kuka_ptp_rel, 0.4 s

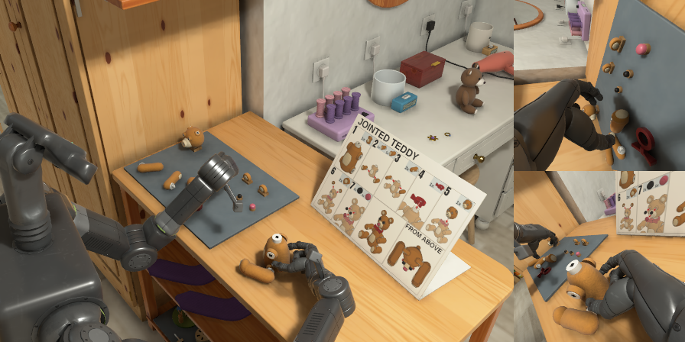R joints 62 27 -60 67 126 -51 -4, 549 15 44, -46 78 -42, 85 52 3, 27, tips 18 20 124, 16 79 126, 6 45 62, -10 43 56, -22 42 51. L joints 43 3 -13 102 -45 -109 -14, 517 330 90, -23 67 -70, -95 -30 2, 65, tips 15 -7 125, 24 -87 125, 6 -87 125, -10 -40 66, -22 -39 59. Torso joints 212. Base. Camera 27 -764 1028, 40 69 -61, 86 -51 -1

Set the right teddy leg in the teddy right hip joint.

R: PTP_REL {A1 -0.03, A2 0.01, A3 0.05, A4 -0.05, A5 0.05, A6 -0.06, A7 -0.08}
R: GRIP(12.2)
R: SET_thumb({thumb_x 0.0, thumb_y -1.6, thumb_z 1.0})
L: PTP_REL {A1 -2.77, A2 1.71, A3 1.92, A4 0.17, A5 1.71, A6 3.08, A7 0.93}
